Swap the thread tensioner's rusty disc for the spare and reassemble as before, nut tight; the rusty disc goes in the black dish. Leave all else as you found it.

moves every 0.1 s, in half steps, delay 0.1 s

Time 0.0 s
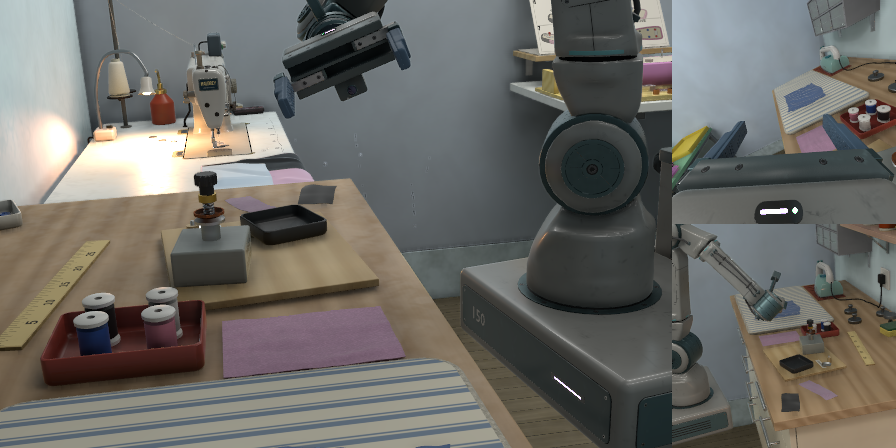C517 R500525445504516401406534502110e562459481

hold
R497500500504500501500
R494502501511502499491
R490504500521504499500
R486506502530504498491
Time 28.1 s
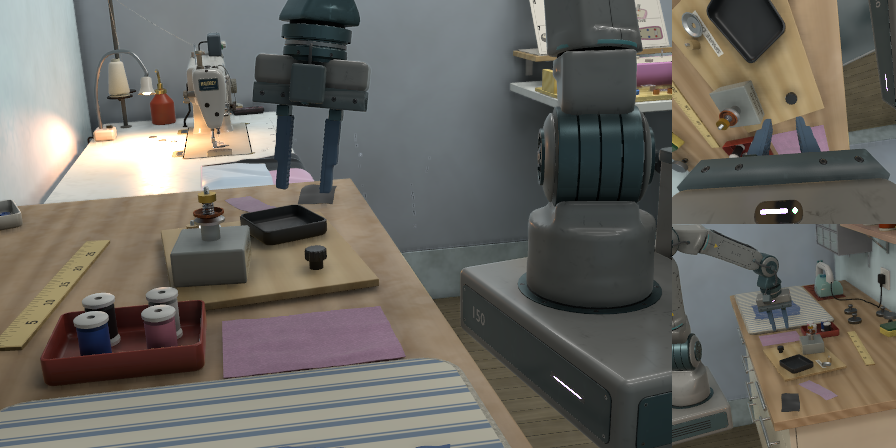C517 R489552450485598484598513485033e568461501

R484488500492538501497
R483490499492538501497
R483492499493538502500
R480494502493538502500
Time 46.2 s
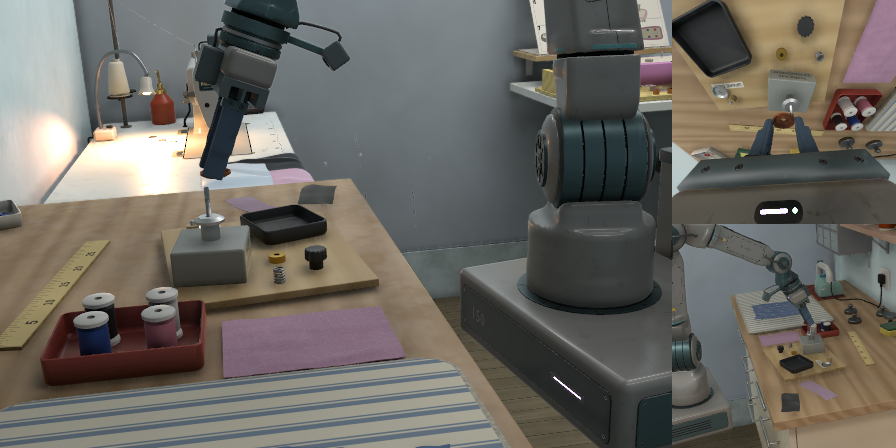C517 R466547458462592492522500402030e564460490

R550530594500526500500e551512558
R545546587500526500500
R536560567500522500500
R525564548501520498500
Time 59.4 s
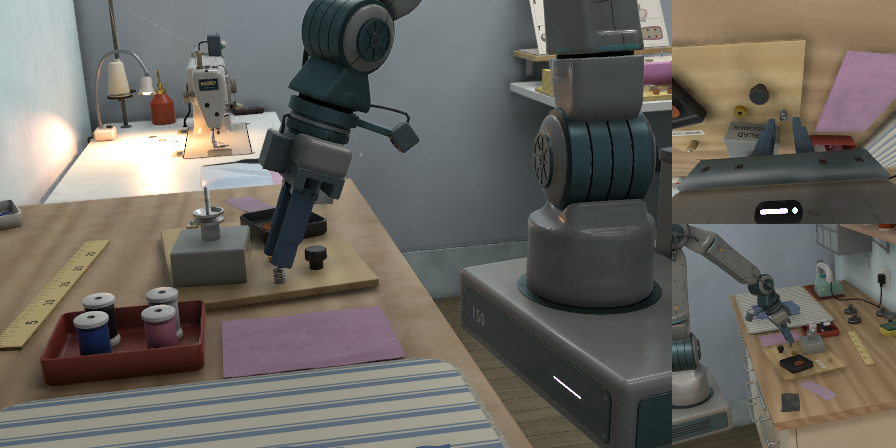C517 R481569442465593489529500404024e562459481

R499510502
R499506502
hold
hold
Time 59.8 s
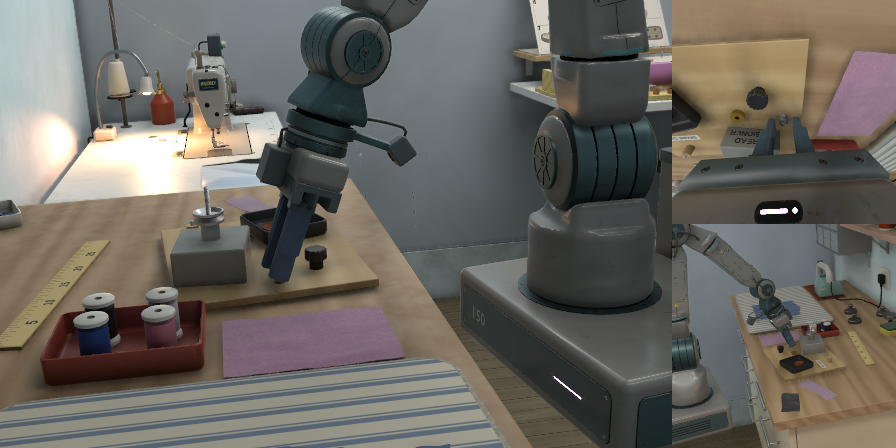C517 R481571442464593489529500404024e563459473

hold
R500500500500500500486
hold
hold
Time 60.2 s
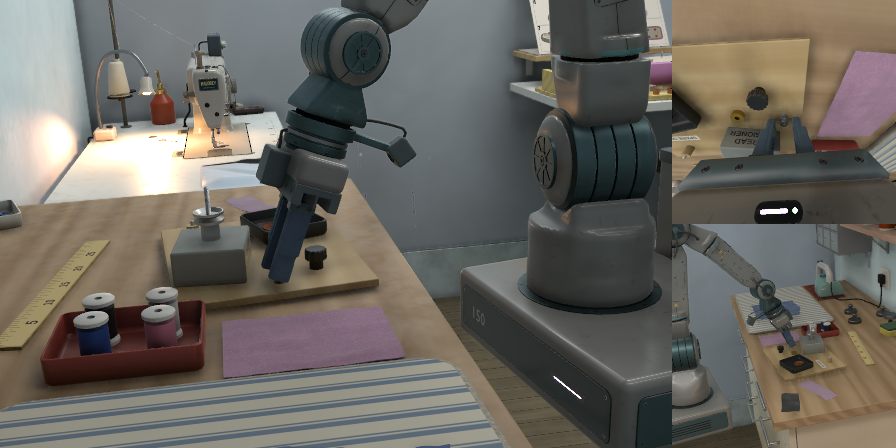C517 R481571442464593489529500404024e563459473

hold
hold
hold
hold
hold
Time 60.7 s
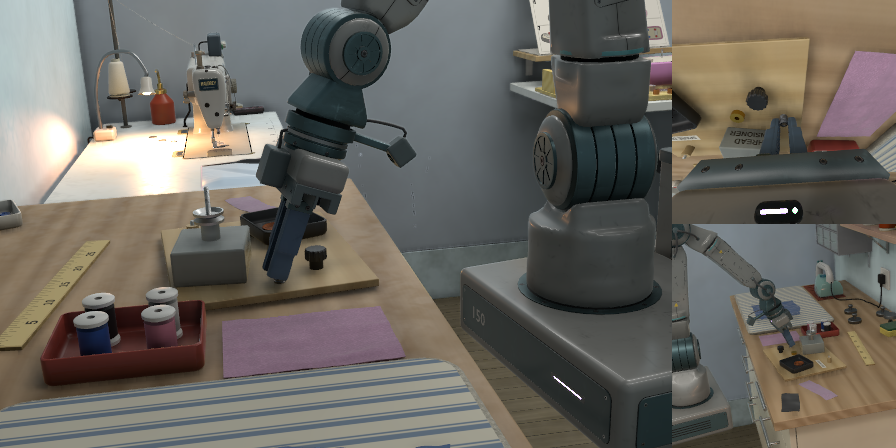C517 R481571442464593489529500404011e563459472

hold
R500500500500500500497
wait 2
R500490500
R500478500
R500456500
R499434502500502500500e504506595
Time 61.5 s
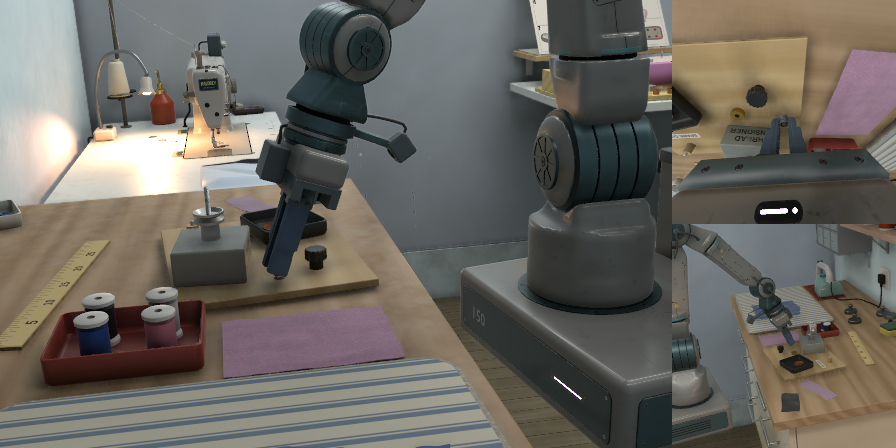C517 R481570441465593489529500404011e562459478

R495410503499504502500e513510590
R487402507500504500500
R461416520500504500500
R437442531500506500500
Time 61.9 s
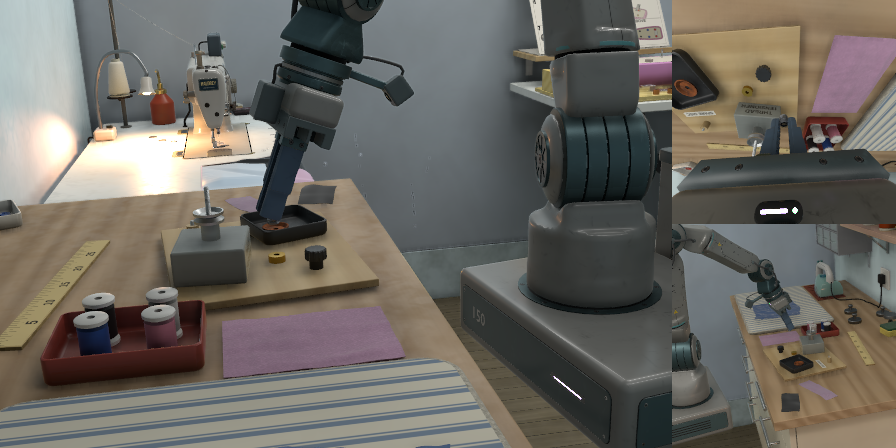C517 R480553442464593490527500404011e564461496

R426472538
R431492535
R450500527500502500500
R469502516e491496467
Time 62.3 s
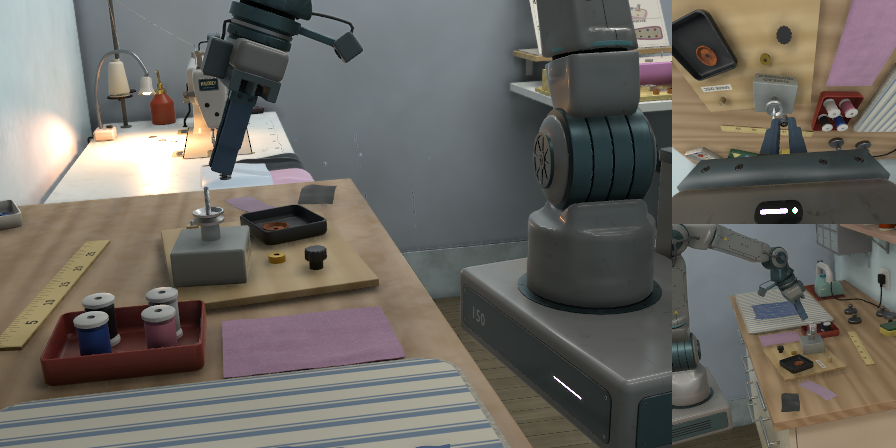C517 R467545450464593490524499403011e561460494

R485500509e496498479
Re500500490
hold
hold
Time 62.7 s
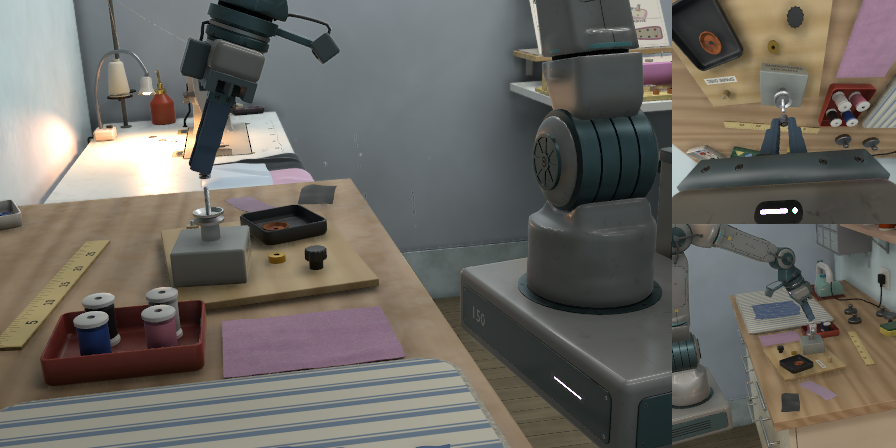C517 R462546452464593491523499403011e559460490

hold
R501506498
R501512498
R501516498
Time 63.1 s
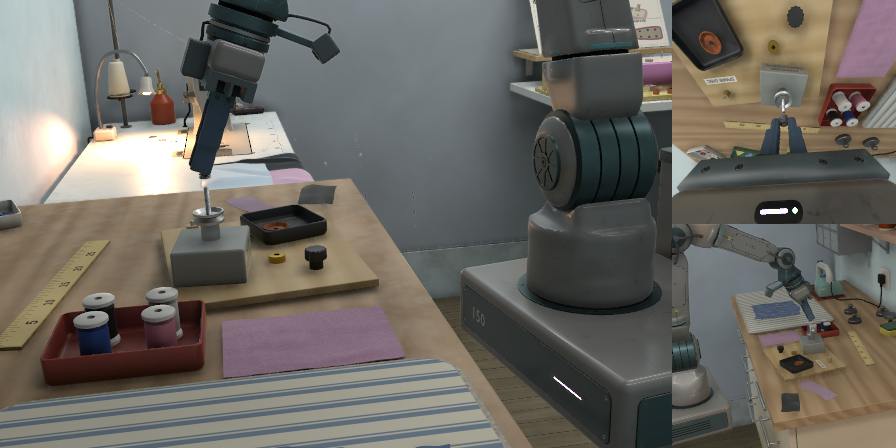C517 R463546452464593491523499403011e560460490

R500514500
R500508500
hold
hold
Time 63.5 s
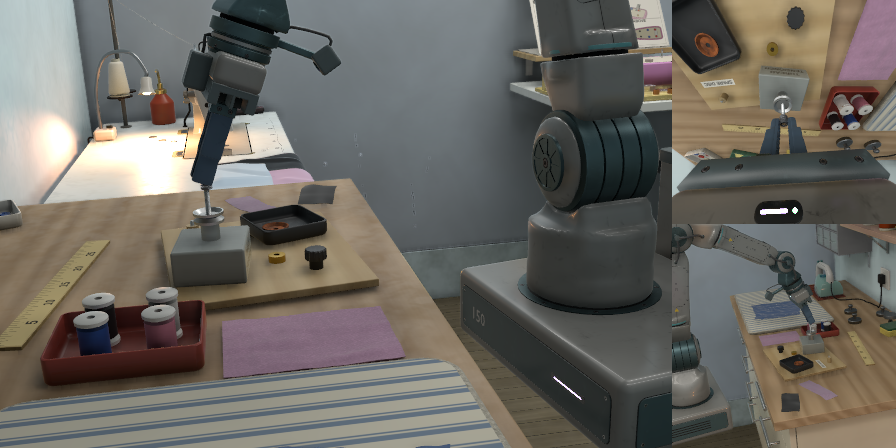C517 R463549452464593491523499403011e559460489

hold
R500506500
R500514500
R500524500
R500530500
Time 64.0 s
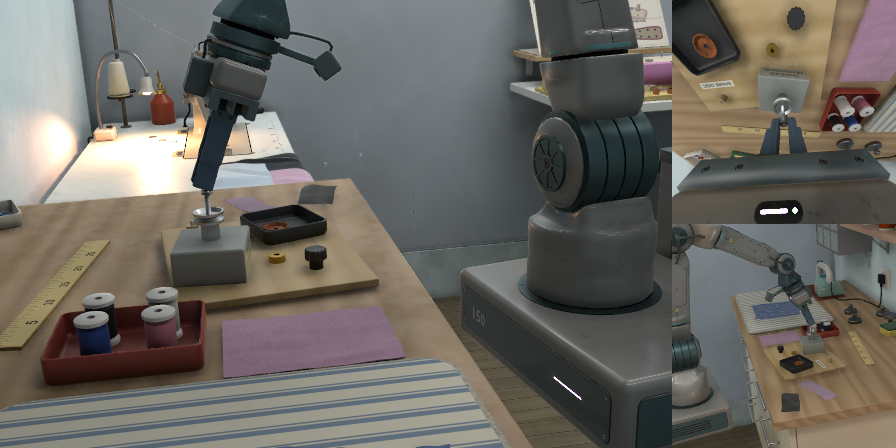C517 R463550452464593491523499403011e558460488

R500528500
R500518500
R500508500
hold
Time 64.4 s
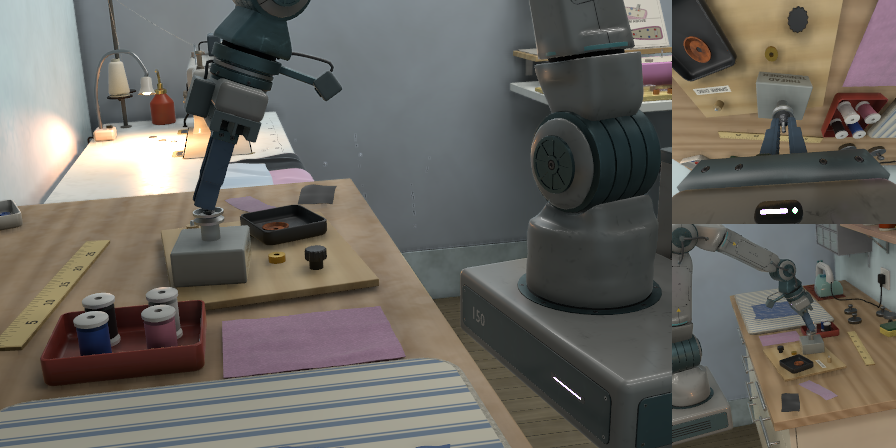C517 R463555452464593491523499403011e556461489

hold
hold
R500500500500500500511
hold
hold
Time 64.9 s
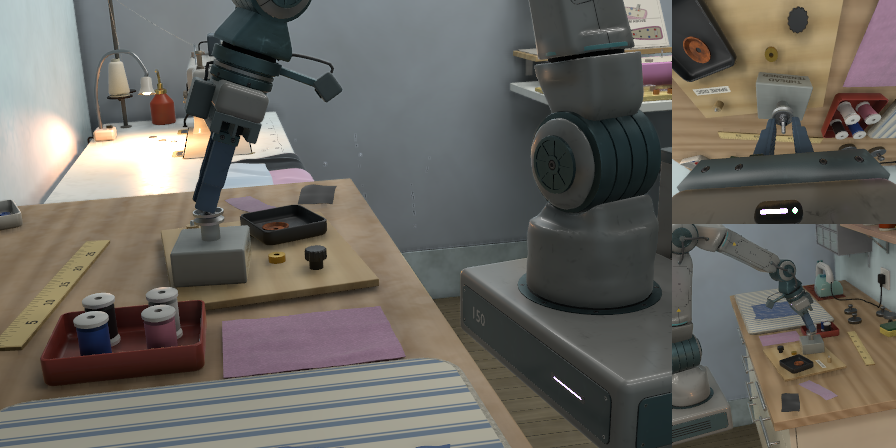C517 R463555452464593491523499403022e555461489

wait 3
R508494503500502500500
R516490505500504500500
R525488507500506500500e534494486
R527492508500506500500
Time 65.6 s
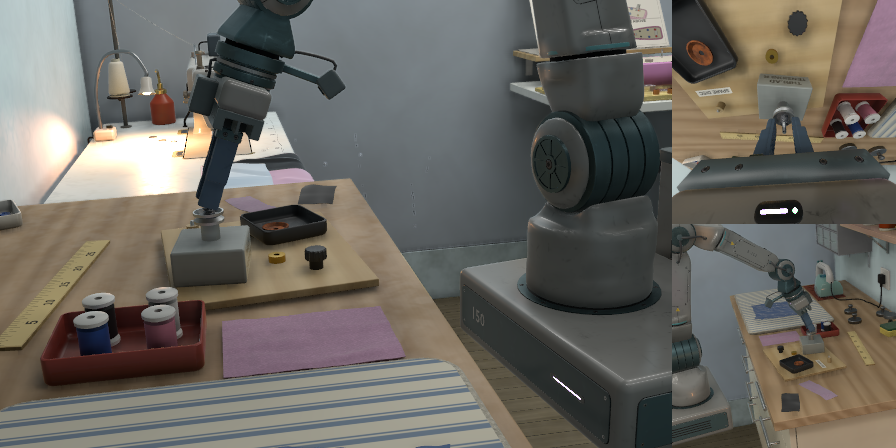C517 R464554452464593491522499402022e558460487

R527492511500506500500
R530490511
R538496513500508500504
R560516525500514500500
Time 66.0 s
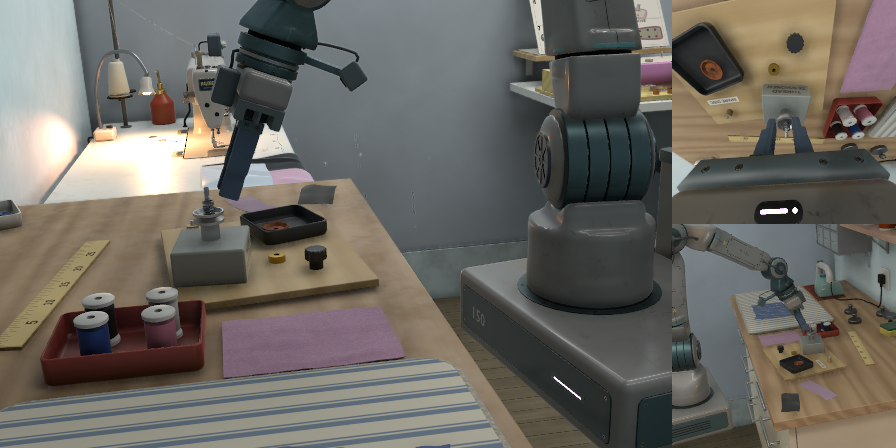C517 R470552454463593493518500402022e563460492

R563536527500518500506
R543556519500518500500
R518560507501514498500
R506548502501508498500
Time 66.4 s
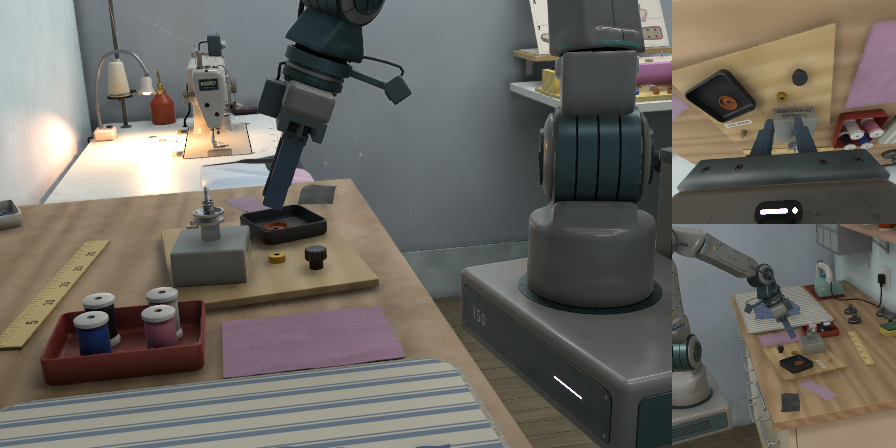C517 R480559458462593497507499400028e568461498

R503526502500504500500
hold
hold
hold
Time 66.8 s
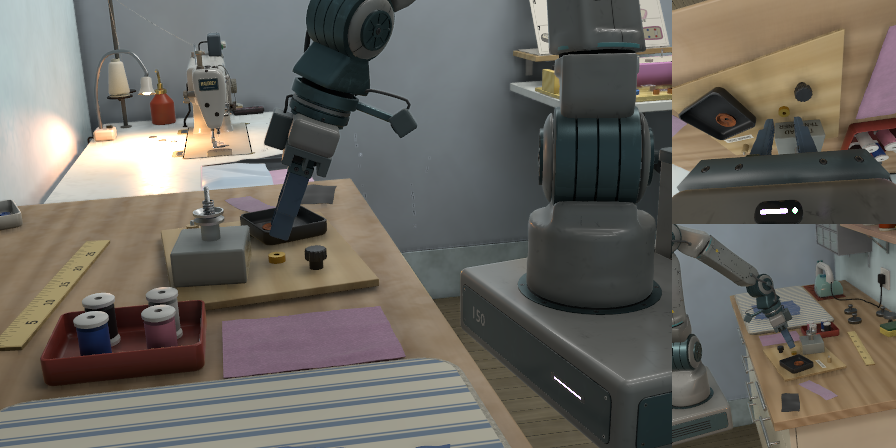C517 R481565458462593499503500400028e567460492

hold
R496506499
R493514499
R488524498
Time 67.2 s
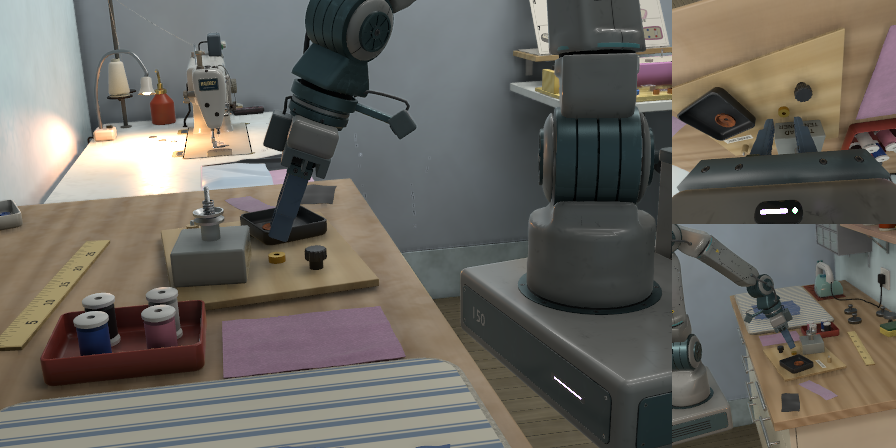C517 R481566458463593499503500400028e566460491

R488530498
R491526498
R496518499
R499508502
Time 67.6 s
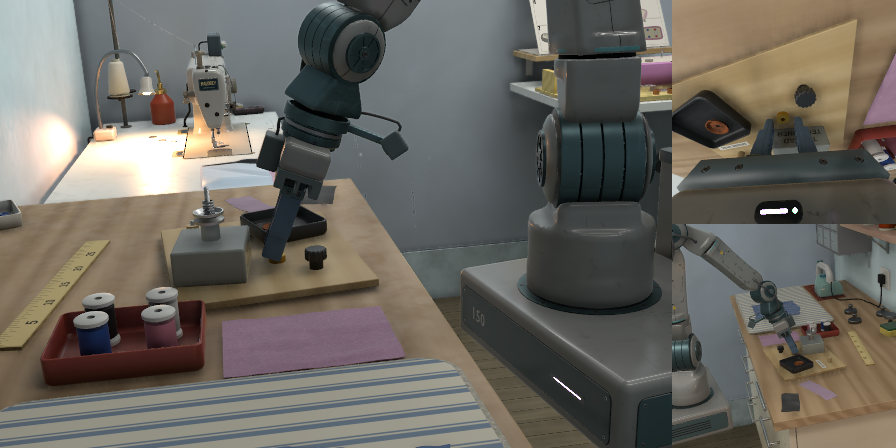C517 R479571458462593499503500400028e563459482

R500504500
R500502500
hold
hold
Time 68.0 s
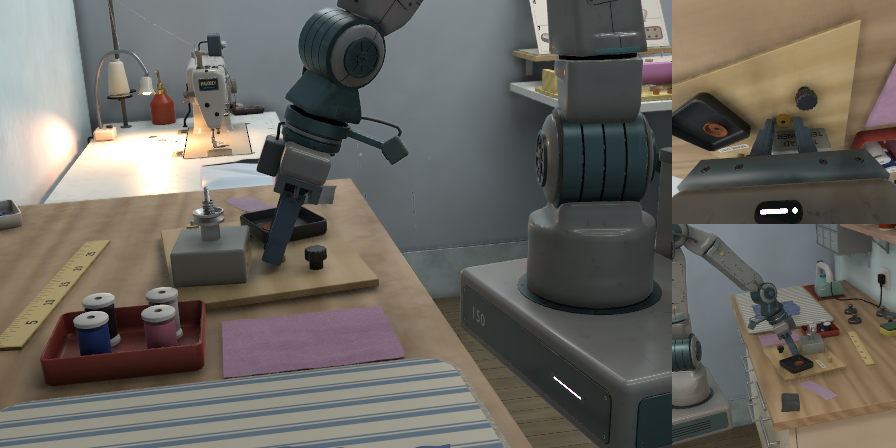C517 R478572458462593499503500400028e563459479

R500500500500500500487
hold
hold
hold
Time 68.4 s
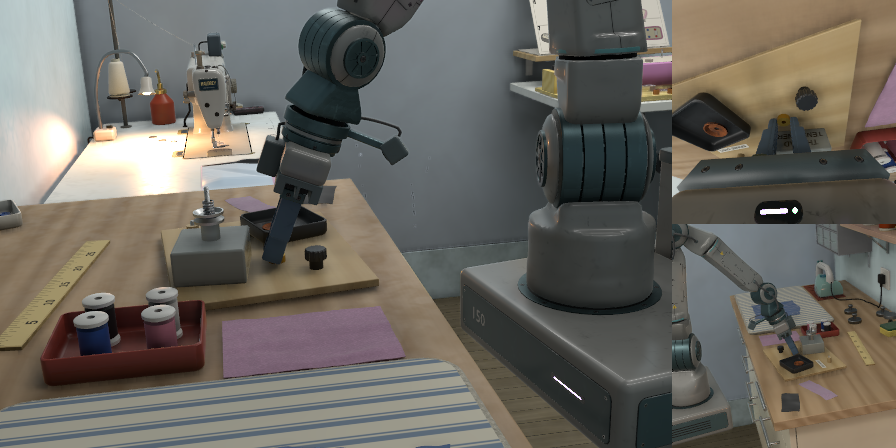C517 R478572458462593499503500400018e563459479

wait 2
R500492500
R500480500
R500458500500496500500e513502564
R500438500500492500500e519506582
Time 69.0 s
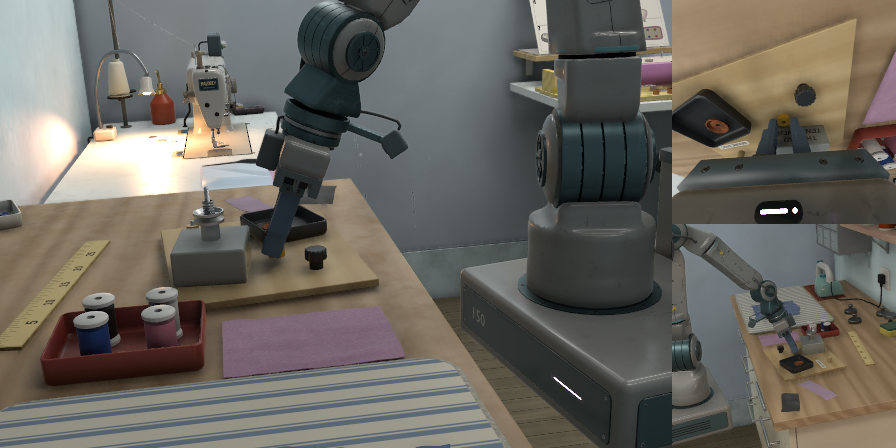C517 R479570458462593499504500400018e563459482

R497416500500490500500
R491406495500488500500
R470412486500484500500
R447432476500482500500
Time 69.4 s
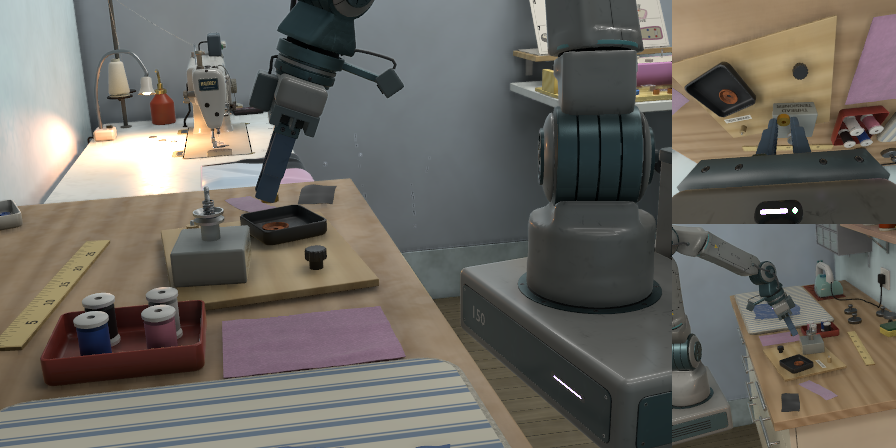C517 R477553458463593496511500401018e568461500

R434462470501484498500e465492451
R437486473501488498500e466490427
R452498480500492500500e475492432
R469500488499494502500e485496455
